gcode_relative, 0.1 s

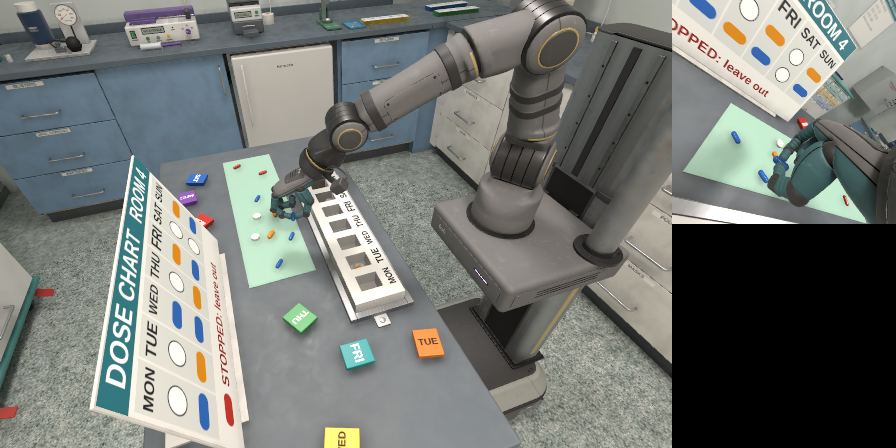R 532 -51 72, 1 0 -100, 94 -35 0, 0, tips 15 29 90, 16 45 92, 6 37 54. Base. Camera 607 486 536, -22 -71 -67, -95 31 -2

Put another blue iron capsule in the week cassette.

G91 G1 X-16.8 Y10.6 Z-5.7 A0.0 B-0.1 C-3.7 S0.5
M100 (middle) 0.0 1.0 -0.5
